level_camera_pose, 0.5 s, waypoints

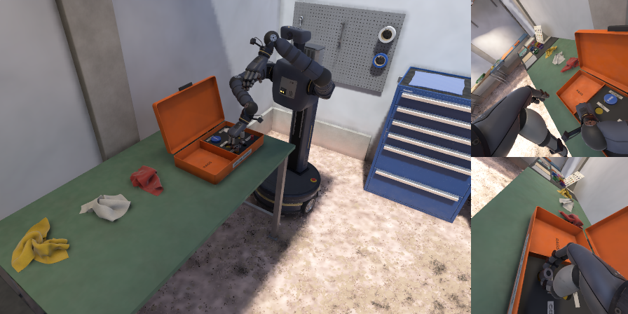R 14 935 1412, 1 100 -6, -81 -3 -58, 17, tips 15 30 125, 24 62 126, 6 61 125, -10 43 56, -22 42 51. L 86 586 1439, 0 100 0, 71 0 70, 96, tips 15 12 123, 21 -106 124, 4 -106 125, -13 -107 122, -28 -104 102. Base. Camera 1803, 0 58 82, 100 -1 0
R504734603501600494419497442017t500500500i500500500m500500500r500500500l500500500 L522647610500600500571500570096t500500500i500500500m500500500r500500500l500500500 B500500500

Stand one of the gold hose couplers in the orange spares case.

R504734603501600494419497442026t500495500i500505500m500505500l501500501
